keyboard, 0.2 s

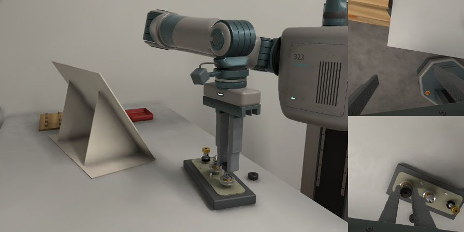R 112 276 636, 0 100 0, -49 0 87, 25. L 403 164 466, 0 100 0, -62 0 78, 128. Base. Camera 361, 0 26 97, 100 1 0

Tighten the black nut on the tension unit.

R> e24 x25
